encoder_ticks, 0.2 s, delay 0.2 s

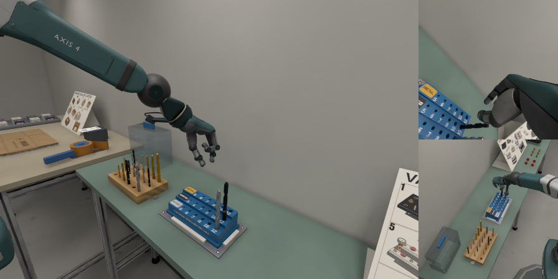R joints 42 13 108 15 -23, 485 -385 217, -4 -27 -96, 91 -41 8, 8, tips 15 30 124, 15 63 125, 6 44 73. Torso joints 618. Base. Camera 15 -613 460, 85 40 -33, 43 -90 2
2529,2201,3271,2222,1790,8,15,30,124,15,63,125,6,44,73,618,0,0,2048

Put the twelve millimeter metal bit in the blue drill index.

2413,2146,3349,2204,1797,8,15,30,124,15,63,125,6,43,74,618,0,0,2048
